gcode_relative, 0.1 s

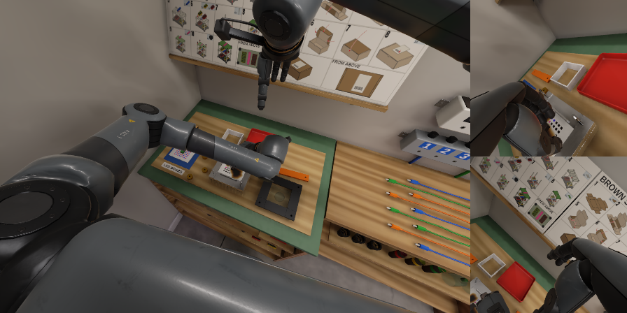R 503 49 454, 0 0 -100, 100 0 0, 96, tips 17 -13 122, 29 106 123, 6 107 125, -18 107 121. L 503 74 115, 1 -1 -100, -47 -88 0, 30, tips 17 -23 124, 26 -70 125, 6 -70 125, -13 -40 67. Base. Head 16 56. Camera 118 20 711, 54 15 -83, 28 -96 0

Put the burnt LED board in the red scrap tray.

T2 G91 G1 X-4.0 Y15.6 Z-8.1 A0.1 B-0.1 C4.9 S30.8
